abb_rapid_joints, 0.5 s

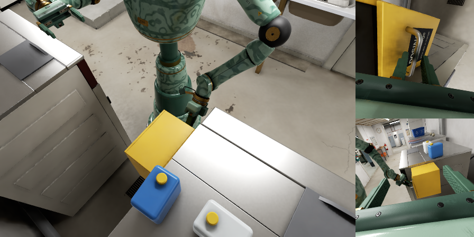R joints 14 25 -7 108 -99 87 -86, 401 -106 1330, 9 99 -7, 100 -9 -1, 110. L joints 10 63 -73 101 -12 -44 -157, 313 361 968, 63 1 -77, -77 0 -63, 26. Torso joints 628. Camera 680 640 1774, -39 -36 -85, -61 79 -5
T_ROB_R: MoveAbsJ [14.1,25.1,-7.4,107.6,-99.4,87.3,-86.2], vmax, fine, tool0;
T_ROB_R: g_MoveTo 110.0;
T_ROB_L: MoveAbsJ [10.1,62.9,-73.1,100.6,-12.4,-43.8,-157.2], vmax, fine, tool0;
T_ROB_L: g_MoveTo 26.5;
Set_torso [627.5];

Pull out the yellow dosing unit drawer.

T_ROB_L: MoveAbsJ [10.4,62.5,-73.2,100.0,-12.2,-43.5,-157.5], vmax, fine, tool0;
T_ROB_L: g_MoveTo 0.5;
